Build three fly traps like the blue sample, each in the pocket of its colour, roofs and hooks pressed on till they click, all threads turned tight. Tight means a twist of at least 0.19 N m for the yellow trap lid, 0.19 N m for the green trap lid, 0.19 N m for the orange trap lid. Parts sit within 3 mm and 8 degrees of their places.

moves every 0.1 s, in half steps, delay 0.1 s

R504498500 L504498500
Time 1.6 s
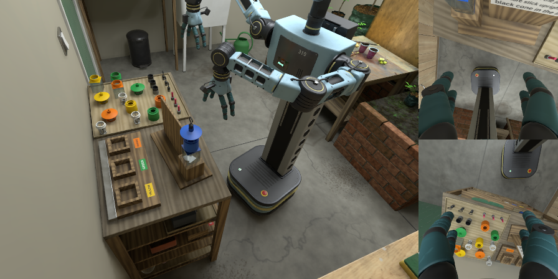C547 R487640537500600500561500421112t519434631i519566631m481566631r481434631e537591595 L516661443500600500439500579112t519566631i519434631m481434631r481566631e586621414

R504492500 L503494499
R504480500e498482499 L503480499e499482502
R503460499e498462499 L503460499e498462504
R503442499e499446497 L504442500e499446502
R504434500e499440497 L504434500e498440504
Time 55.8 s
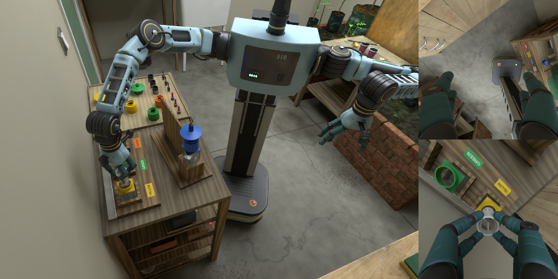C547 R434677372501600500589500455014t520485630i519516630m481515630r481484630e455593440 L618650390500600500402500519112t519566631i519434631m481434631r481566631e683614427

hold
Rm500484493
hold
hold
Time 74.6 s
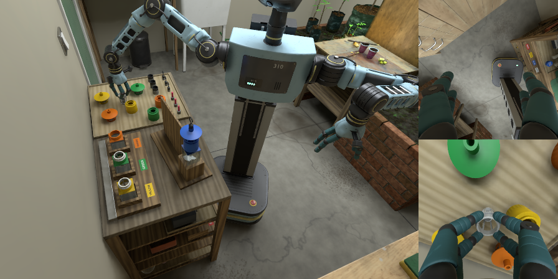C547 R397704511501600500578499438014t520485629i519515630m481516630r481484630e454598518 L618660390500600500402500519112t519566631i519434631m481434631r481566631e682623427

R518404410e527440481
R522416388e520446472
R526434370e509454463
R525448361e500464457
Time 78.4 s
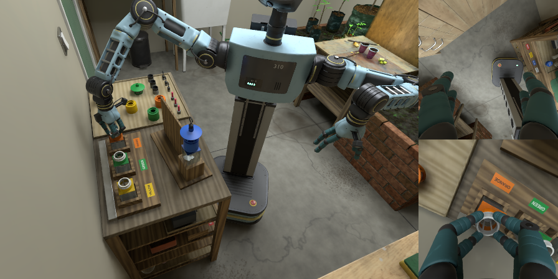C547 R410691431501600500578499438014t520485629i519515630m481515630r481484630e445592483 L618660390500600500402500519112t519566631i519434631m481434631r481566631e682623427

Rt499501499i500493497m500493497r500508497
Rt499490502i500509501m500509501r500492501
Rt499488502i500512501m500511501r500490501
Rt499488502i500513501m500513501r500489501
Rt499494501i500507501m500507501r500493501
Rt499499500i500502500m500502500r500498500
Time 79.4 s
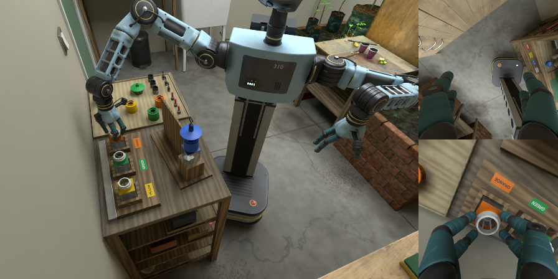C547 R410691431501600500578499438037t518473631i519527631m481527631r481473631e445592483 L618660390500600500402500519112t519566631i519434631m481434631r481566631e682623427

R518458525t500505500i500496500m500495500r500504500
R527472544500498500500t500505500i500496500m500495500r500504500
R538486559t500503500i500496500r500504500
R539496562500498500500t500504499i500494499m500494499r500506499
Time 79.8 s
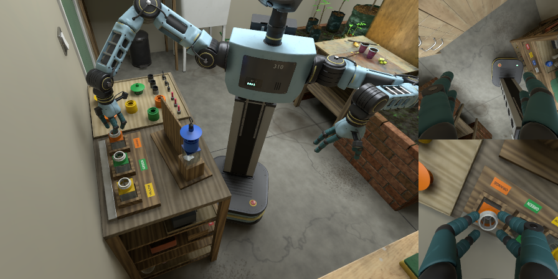C547 R412685434500600500578499438027t518479631i519522631m481521631r481478631e449587486 L618660390500600500402500519112t519566631i519434631m481434631r481566631e682623427

R536500554500498500500t500512496i500482494m500482494r500518494e523478533
R526502537t500503499i500496499m500495499r500504499
Rt500497501i500503501m500504501r500497501
Ri500508503r500492503
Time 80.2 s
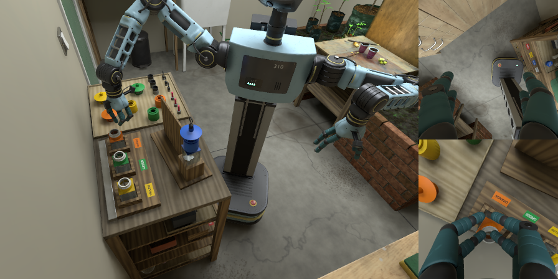C547 R417684442500600499579500439007t518488629i519511628m481509628r481489628e453582492 L618660390500600500402500519112t519566631i519434631m481434631r481566631e682623427

Rm500507502r500494502
hold
hold
B500500499
B503503493
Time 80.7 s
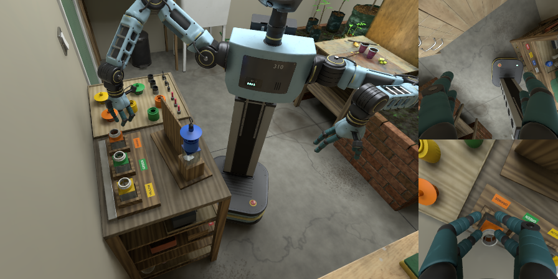C547 R418685443500600500579499439021t518482631i519518631m481518631r481481631e453582493 L618660390500600500402500519112t519566631i519434631m481434631r481566631e682623427

B508510481
B514517467
B519522454
B524527444
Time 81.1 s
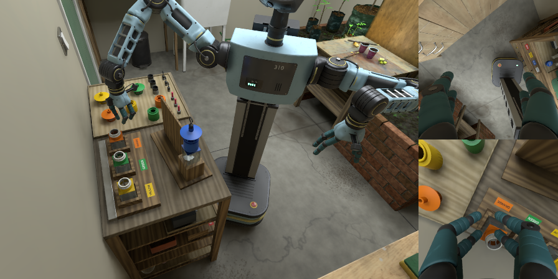C547 R419685448501600499576499435021t518482631i519518631m481519631r481481631e457582495 L616659384501600500403501525112t519566631i519434631m481434631r481566631e682623417

B528531435
B531534429
B533535425
B534535424
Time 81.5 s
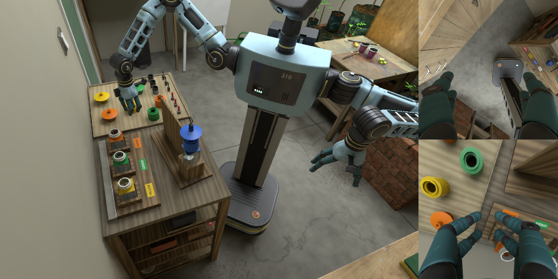C547 R424685462500600499562499422021t518482631i519518631m481519631r481481631e470582501 L606660362500600500409500542112t519566631i519434631m481434631r481566631e677623383

B532534426
B530532431
R500500504 B527529439
B522525448
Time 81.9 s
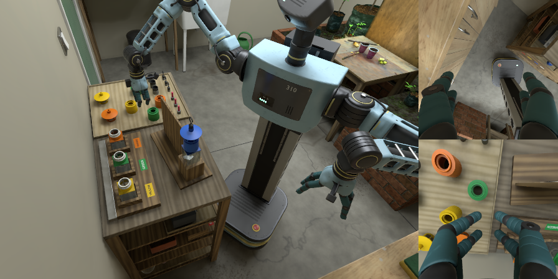C547 R433684476500600500544500410021t518482631i519518631m481519631r481481631e486582505 L589660339500600500421500561112t519566631i519434631m481434631r481566631e663623344

B517520459
B511513472
B506506487
hold
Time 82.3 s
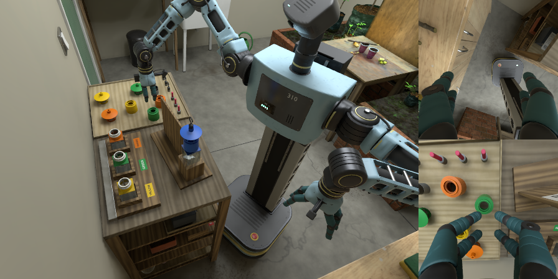C547 R440684483500600500532500405021t518482631i519518631m481519631r481481631e496582506 L577660328500600500429500570112t519566631i519434631m481434631r481566631e651623324

hold
hold
hold
hold
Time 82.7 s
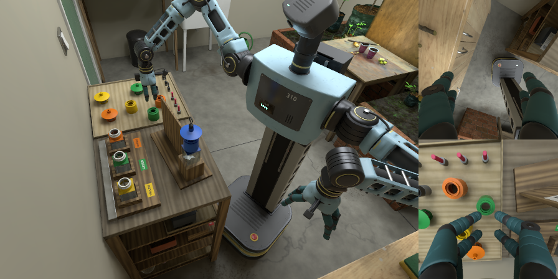C547 R440685485500600499531499405021t518482631i519518631m481519631r481481631e497582505 L576660328500600500429500571112t519566631i519434631m481434631r481566631e650623323

R523508507
R546518519500498500500
R578534532500496500500
R601544539500494500500
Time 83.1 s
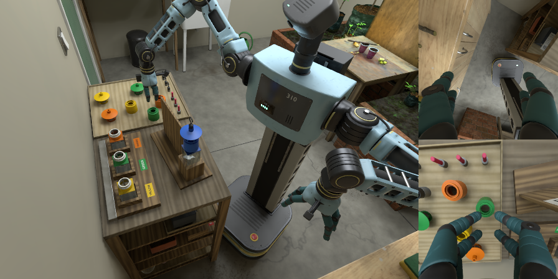C547 R442686485500600500532500405021t518482631i519518631m481519631r481481631e498581506 L576660328500600500429500571112t519566631i519434631m481434631r481566631e650623323

R612550542
R609552539500494500500
R589546530
R566540523
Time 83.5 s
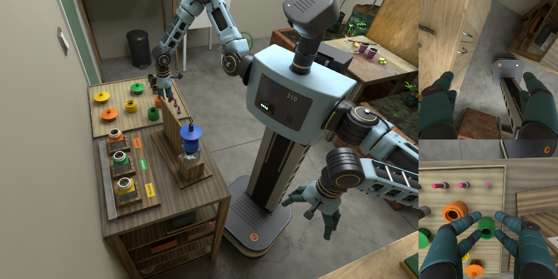C547 R458693491500600499534500406021t518481631i519518631m481519631r481481631e503578506 L576660328500600500429500571112t519566631i519434631m481434631r481566631e650623323

R543534516
R528530511
R515524506
R507520503
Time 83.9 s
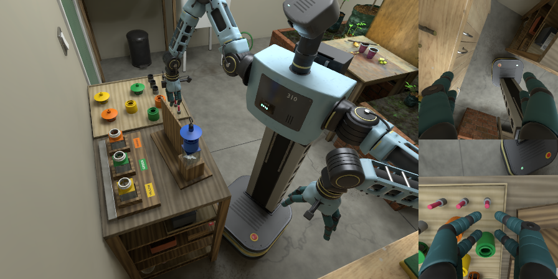C547 R466699494500600499535500406021t518481631i519518631m481519631r481481631e503578505 L576660328500600500429500571112t519566631i519434631m481434631r481566631e650623323

hold
R502506501500498500500
hold
hold
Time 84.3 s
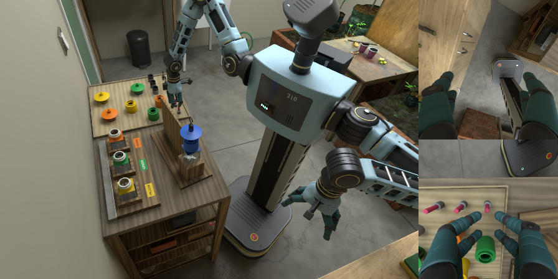C547 R467702494500600500536500407021t518481631i519518631m481519631r481481631e500579505 L576660328500600500429500571112t519566631i519434631m481434631r481566631e650623323

hold
hold
hold
R501500503
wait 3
R503512503
R504522506
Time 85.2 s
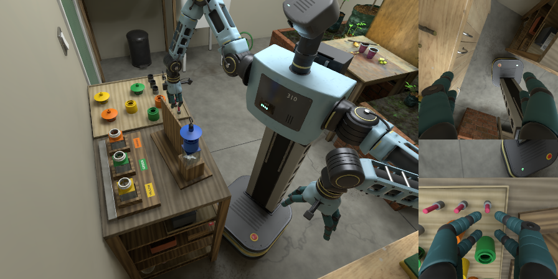C547 R467702494500600500536500407021t518481631i519518631m481519631r481481631e500579505 L576660328500600500429500571112t519566631i519434631m481434631r481566631e650623323

R504530506
R502528505t500504500i500496500m500495500r500504500
R501522503
R502514501t500504500i500496500m500495500r500504500
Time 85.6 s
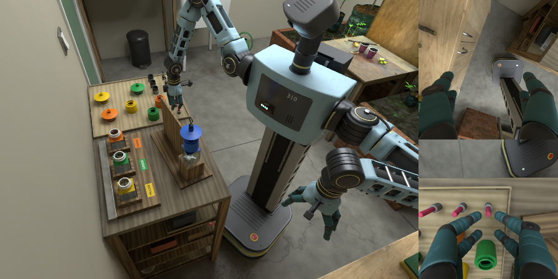C547 R467706495500600499536499407020t518482631i519518631m481518631r481482631e497581505 L576660328500600500429500571112t519566631i519434631m481434631r481566631e650623323

Rt500504500i500496500m500495500r500504500
Rt500504500i500496500m500495500r500504500
Rt500504500i500496500m500495500r500504500
Rt500504500i500496500m500495500r500504500
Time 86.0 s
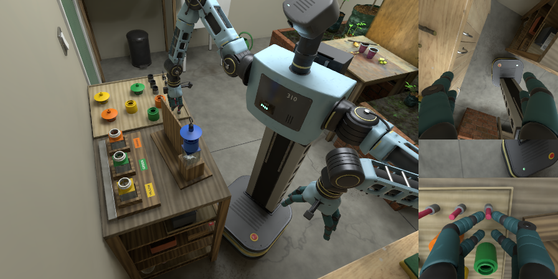C547 R467708495500600500536500407009t518488631i519513631m481512631r481487631e495582504 L576660328500600500429500571112t519566631i519434631m481434631r481566631e650623323

Rt500499500i500501500m500495500r500504500
Rt500499500m500495500r500504500
Rr500504500
Rr500504500
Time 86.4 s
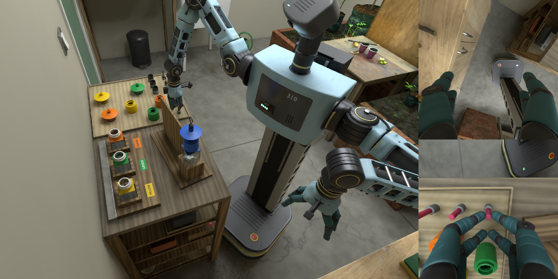C547 R467708495500600500536500407009t518488631i519513631m481506631r481491631e495582504 L576660328500600500429500571112t519566631i519434631m481434631r481566631e650623323

Rt500502499i500496499m500497498r500503499
Rt500506498i500491497m500491496r500507496
Rt500505500i500495500m500498500r500504500
Rt500502499i500498499m500496498r500504498
R502496501t500504498i500492497m500491496r500509496
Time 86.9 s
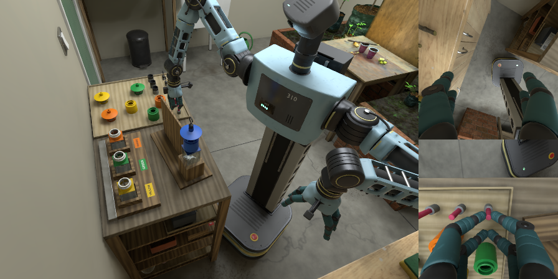C547 R467708495500600500536500407006t518490631i519512631m481506632r481492631e495582504 L576660328500600500429500571112t519566631i519434631m481434631r481566631e650623323

R502478501t500507496i500487494m500486493r500514493
R498458499
R477444488t500507497m500486493e540482514
R448440474
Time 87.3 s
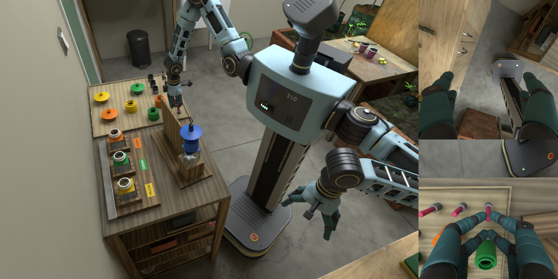C547 R467704495500600500536500407003t518491630i519510630m481505631r481493631e497581504 L576660328500600500429500571112t519566631i519434631m481434631r481566631e650623323

R417442455
R397444440
R387448427
R387450418
